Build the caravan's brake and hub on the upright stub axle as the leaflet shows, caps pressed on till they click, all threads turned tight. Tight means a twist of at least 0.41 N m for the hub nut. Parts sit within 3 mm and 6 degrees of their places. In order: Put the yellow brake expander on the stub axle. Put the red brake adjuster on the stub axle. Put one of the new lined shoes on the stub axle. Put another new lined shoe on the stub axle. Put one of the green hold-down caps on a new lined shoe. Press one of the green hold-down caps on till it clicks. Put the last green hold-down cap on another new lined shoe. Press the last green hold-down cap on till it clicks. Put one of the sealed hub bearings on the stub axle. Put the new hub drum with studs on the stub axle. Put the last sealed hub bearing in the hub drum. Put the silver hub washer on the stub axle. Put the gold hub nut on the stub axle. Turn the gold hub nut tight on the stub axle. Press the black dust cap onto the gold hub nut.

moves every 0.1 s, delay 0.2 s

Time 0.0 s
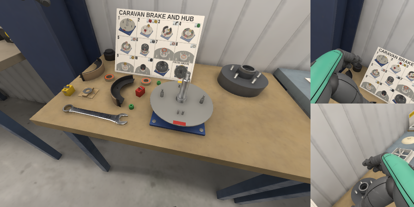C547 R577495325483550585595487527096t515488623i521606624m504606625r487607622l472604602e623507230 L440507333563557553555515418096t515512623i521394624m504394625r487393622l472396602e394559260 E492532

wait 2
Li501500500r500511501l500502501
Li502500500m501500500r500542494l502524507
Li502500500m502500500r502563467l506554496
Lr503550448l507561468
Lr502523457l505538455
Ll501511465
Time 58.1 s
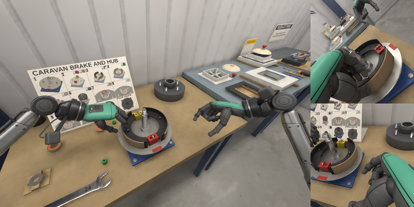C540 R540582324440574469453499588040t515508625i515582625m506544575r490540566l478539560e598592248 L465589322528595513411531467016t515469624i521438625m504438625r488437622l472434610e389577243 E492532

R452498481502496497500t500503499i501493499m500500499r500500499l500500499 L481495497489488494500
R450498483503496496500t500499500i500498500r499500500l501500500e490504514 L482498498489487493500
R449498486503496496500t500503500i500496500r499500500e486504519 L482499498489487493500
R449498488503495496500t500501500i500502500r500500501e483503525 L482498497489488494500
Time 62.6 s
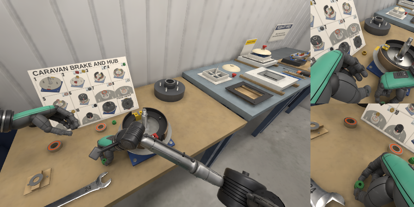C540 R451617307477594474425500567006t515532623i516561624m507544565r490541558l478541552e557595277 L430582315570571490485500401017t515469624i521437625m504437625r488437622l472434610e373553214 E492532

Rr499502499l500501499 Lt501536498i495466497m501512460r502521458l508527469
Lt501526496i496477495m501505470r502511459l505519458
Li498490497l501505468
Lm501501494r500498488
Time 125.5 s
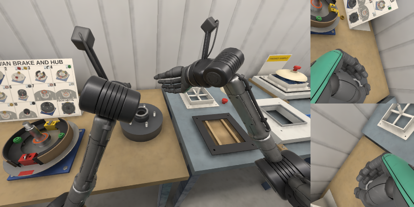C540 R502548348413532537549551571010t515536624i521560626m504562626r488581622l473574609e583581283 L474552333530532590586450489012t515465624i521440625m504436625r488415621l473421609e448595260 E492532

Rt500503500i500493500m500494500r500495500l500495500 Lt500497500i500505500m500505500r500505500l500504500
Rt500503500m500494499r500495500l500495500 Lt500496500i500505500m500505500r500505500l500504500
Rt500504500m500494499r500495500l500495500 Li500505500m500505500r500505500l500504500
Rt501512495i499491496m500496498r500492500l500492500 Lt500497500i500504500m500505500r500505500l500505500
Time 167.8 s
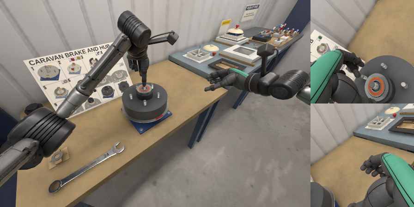C544 R552567355424557531538501593075t515502625i521591625m504592626r488592622l472593608e623550245 L485566361500600500514500401062t515499625i520405626m505439613r490460566l479461559e431563293 E500536

Lt500504499
Lm500502494
hold
L492504494500502500500t499495501i499505501m500500497
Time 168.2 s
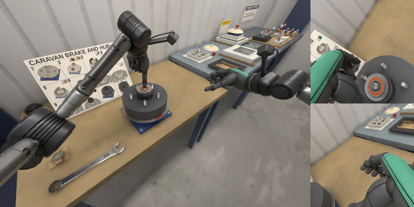C544 R552567355424557531538501593075t515502625i521591625m504592626r488592622l472593608e623550245 L485566361500600500514500401071t515512623i516396624m506456578r490460566l479461559e431563293 E500536

L478510484500505500500t499489501i499511501e473512488
L466516476500508500500t500488501i500512500
L460518472500510500500t500489499
L459520470500510500500t500489493i500508490
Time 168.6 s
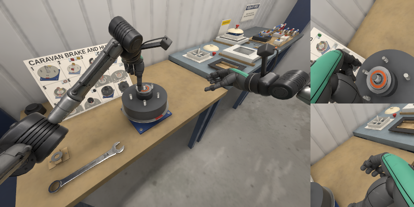C544 R552567355424557531538501593075t515502625i521591625m504592626r488592622l472593608e623550245 L479569357500600501509501400058t515504624i515406626m506457574r490460566l479461559e425565291 E500536

L459520470499510500500t500488486i500511483
L459520470499510500500t502489490i500507493
L459520471499510500500t500494498i500504499m500500498r500500499l500500499
L458520471499510500500t500498495i501501495m501500500r500500501l500500501
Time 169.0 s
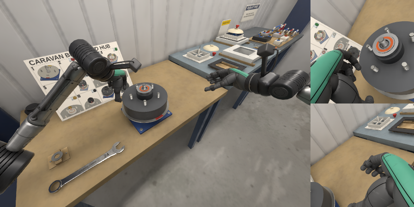C544 R552567355424557531538501593075t515502625i521591625m504592626r488592622l472593608e623550245 L460579342500600501492501400034t516487613i515420612m506457574r490460566l479461559e402574272 E500536

L458520470500510500500t499498496i500502498m501500500r500499500l501500500
L460519471500510500500t500494495i501504498m500500498r500499498l500500498
L462518473499509500500t500501500i500499500m499500500r500500501l501500500
L465517474499508500500t500499501i500502498m499500500r500500499l500500499e470467447
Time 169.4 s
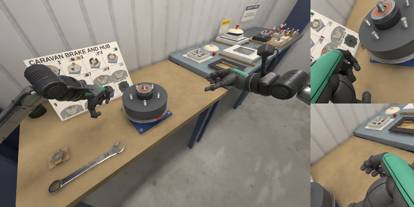C544 R552567355424557531538501593075t515502625i521591625m504592626r488592622l472593608e623550245 L445586331500600501479501402030t515484610i516422611m507457574r490460566l479461559e388574254 E500536

L469516476500508500500t500503498i500498496m500500502r500500501l500500501e484483451
L470515478500508500500t500499500i500501500m501500500e503511456
L467517476499508500500t500502498i500498498m500500501l500500501e513524455
L462519473499509501500e516521453
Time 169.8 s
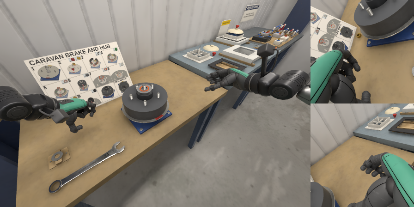C544 R552567355424557531538501593075t515502625i521591625m504592626r488592622l472593608e623550245 L431593321501600501467501406029t516483609i516423609m506457574r490460565l479461559e377564232 E500536

L458521470499509501500
L457521469499509500500
L461520472499509500500
L468517477499508501500
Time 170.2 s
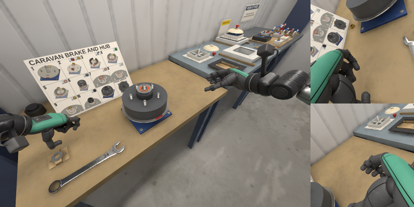C544 R552567355424557531538501593075t515502625i521591625m504592626r488592622l472593608e623550245 L415600309500600501455501411031t515485608i516422607m506457574r490459566l479461559e383573212 E500536

L478512484499505501500
hold
L498501498
hold
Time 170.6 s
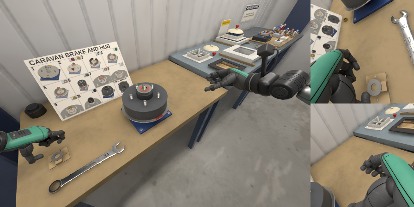C544 R552567355424557531538500593075t515502625i521591625m504592626r488592622l472593608e623550245 L403606300500600501446501416031t515485608i516421607m506457574r490459566l479461559e390576200 E500536

hold
L500514498t500499499i500501500
L499527497
L499530498
L500524499
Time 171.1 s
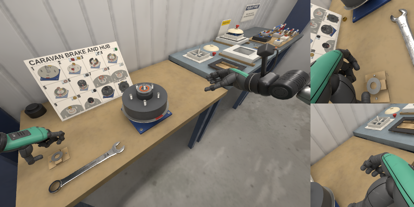C544 R552567355424557531538501593075t515502625i521591625m504592626r488592622l472593608e623550245 L403608300500600500446500416031t516485607i516422607m506457574r490459566l479461559e390576200 E500536

L500514500
hold
hold
Lt501498500i501503500
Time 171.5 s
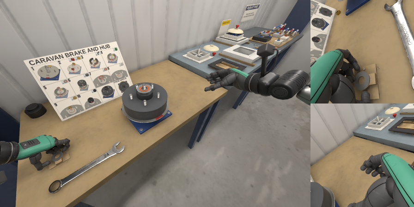C544 R552567355424558531538501593075t515502625i521591625m504592626r488592622l472593608e623550245 L403619299500600500446500416029t516484607i516422607m506457574r490459566l479461559e392578198 E500536

Lt501495500i501505500
hold
Lt500496500i500505500
Lt500497500i500505500
Li500505500
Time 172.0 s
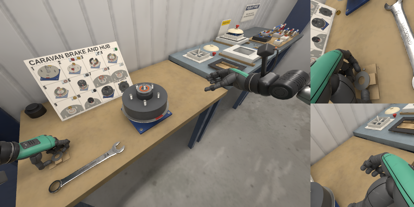C544 R552567355424557531538501593075t515502625i521591625m504592626r488592622l472593608e623550245 L403619300500600500446500416023t516480607i517427608m506457574r490459566l479461559e392578198 E500536

Li501505500
Lt500502499i500502499
Lt500499499i500503499m500500498r500500499l500500499
Lt500497499m500500497r500500497l501500497
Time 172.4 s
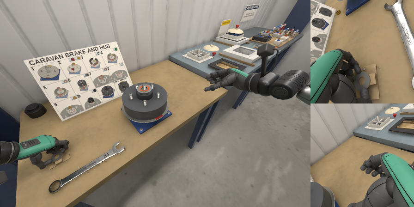C544 R552567355424557531538501593075t515502625i521591625m504592626r488592622l472593608e623550245 L403619300500600500446500416019t516478607i517431608m506457574r490459566l479461559e392578198 E500536

Lt501496499i501503499m500500497
Lt501496499i501504499m500500497r500500497l501500497
Lm500500497r500500497
Lt500497499m500500497l500499498
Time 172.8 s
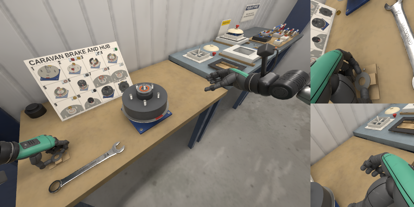C544 R552567355424557531538500593075t515502625i521591625m504592626r488592622l472593608e623550245 L403618300500600500446500416018t517477606i517432608m506456571r490460563l479461557e392578198 E500536

Lm500500497r500499498
L500498500
L501487501
L504474503500499500500
